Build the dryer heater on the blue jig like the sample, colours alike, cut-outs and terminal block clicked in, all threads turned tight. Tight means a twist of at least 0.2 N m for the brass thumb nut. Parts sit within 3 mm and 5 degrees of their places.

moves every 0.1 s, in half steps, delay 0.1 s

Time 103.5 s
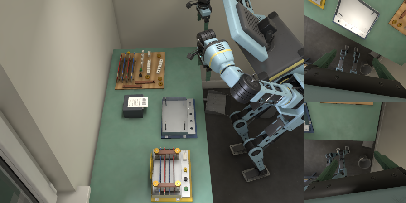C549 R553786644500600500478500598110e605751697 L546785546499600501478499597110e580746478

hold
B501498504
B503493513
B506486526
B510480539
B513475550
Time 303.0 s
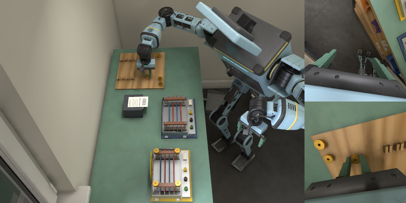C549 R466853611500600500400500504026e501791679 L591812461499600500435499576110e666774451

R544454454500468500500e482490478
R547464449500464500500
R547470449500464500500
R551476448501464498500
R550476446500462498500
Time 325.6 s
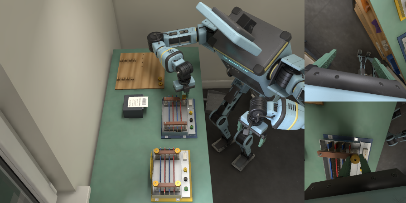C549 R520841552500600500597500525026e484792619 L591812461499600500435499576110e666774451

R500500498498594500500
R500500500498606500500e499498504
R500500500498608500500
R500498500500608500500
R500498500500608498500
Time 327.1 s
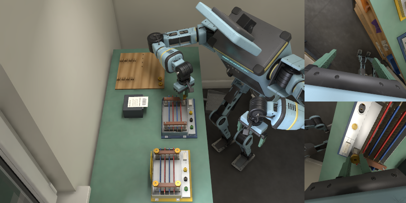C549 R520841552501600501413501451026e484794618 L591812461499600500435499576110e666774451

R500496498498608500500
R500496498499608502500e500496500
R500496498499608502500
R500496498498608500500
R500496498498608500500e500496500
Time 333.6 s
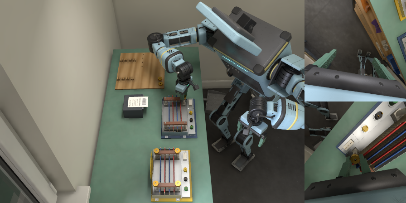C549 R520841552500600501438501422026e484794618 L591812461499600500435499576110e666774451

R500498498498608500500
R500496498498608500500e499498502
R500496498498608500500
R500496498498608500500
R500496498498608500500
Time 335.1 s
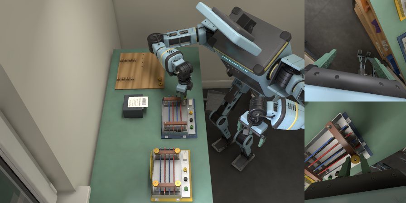C549 R520841552500600500551500586027e484794619 L591812461499600500435499576110e666774451

hold
R500498498500506500500
hold
hold
R500498498498500500512
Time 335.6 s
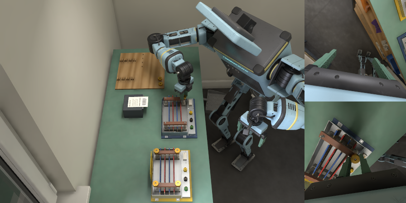C549 R520841552500600501568499574026e484794618 L591812461499600500435499576110e666774451

hold
hold
hold
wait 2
R500484502
R497464505500498500500
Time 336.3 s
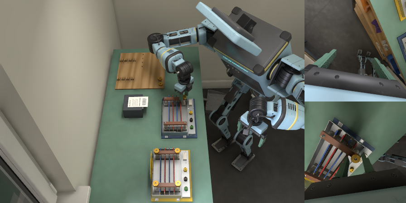C549 R520840551500600500568500574038e484794618 L591812461499600500435499576110e666774451

R484454517500494500500
R467456533502488500504
R451468552500478500500
R442484564500468500500
R443498568502462500500e505494592
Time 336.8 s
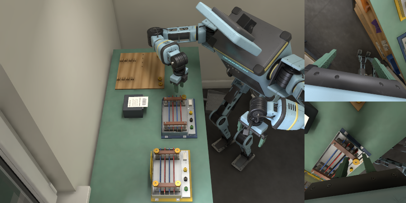C549 R512830560500600499558501582042e483790627 L591812461499600500435499576110e666774451

R447504567502462500500
R451506566500462500500
R453508568500462500500
R454508572502462500500
R457510573502462500500
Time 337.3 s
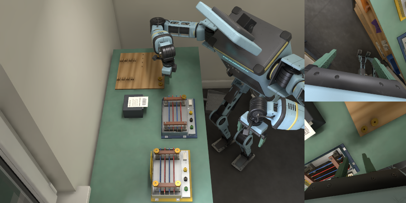C549 R499831579501600499526500597042e487790652 L591812461499600500435499576110e666773451

R461508574500462500500
R465508575500460500500
R468508576500460502500
R470510578502462501500
R473508579502462500500
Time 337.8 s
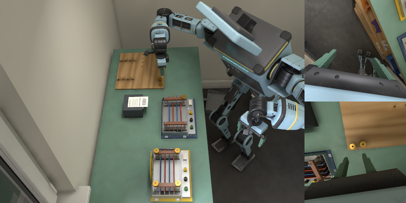C549 R489833600500600500490500599042e497789673 L591812461499600500435499576110e666773451

R477508578500462500500
R479508580500462500500
R483508581500462500500
R486508584502462500500e559492553
R490508583502460500500
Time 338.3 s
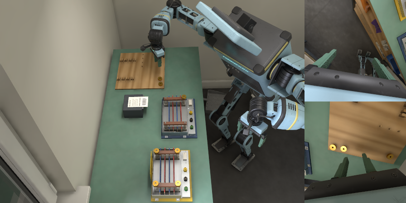C549 R484836622500600500456500590042e512785691 L591812461499600500435499576110e666773451

R492508583500460500500
R497510583500462500500
R498512583500462500500
R500514582502462500500
R505522585502466500500e568494530
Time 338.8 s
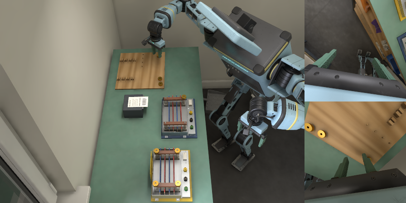C549 R483838645500600500427500569042e530782702 L591812461499600500435499576110e666774451

R507532585500470500500
R507542566500482500500
R504548540500492500500
R502538516
R501526504
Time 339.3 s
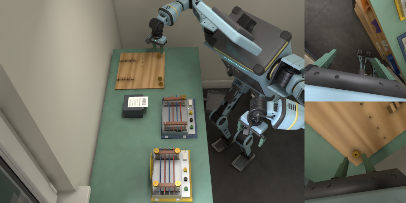C549 R485848661500600500416500554042e544780707 L591812461499600500435499576110e666773451

R500514500
R500508500
hold
hold
hold
R500506500
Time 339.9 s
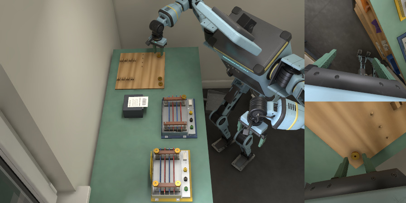C549 R485851662500600500416500554042e544780707 L591812461499600500435499576110e666773451

R500514502
R500520502e498508500
R500520502
R500518500
R500514500
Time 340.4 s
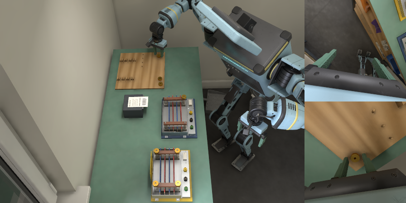C549 R485855662500600500416500554042e544781707 L591812461499600500435499576110e666773451

hold
R500502500
hold
hold
R500500500500502500460
R500500500500502500460
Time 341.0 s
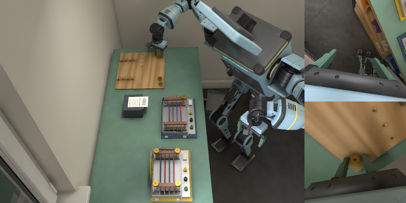C549 R485857662500600500416500554039e543781707 L591812461499600500435499576110e666773451

R500500500500500500468
hold
hold
hold
R500484494500498500500
R500466485500496500500
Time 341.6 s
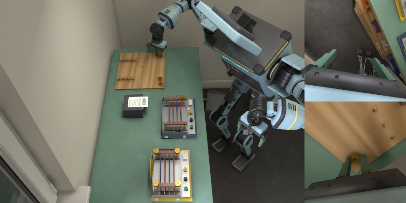C549 R485857662500600500416500555026e543781707 L591812461499600500435499576110e666773451

R499456463500488500500
R497452439500478500500
R495458425500470500500e452512483
R497468422500466500500e445514477
R498476420500464500500e437516471
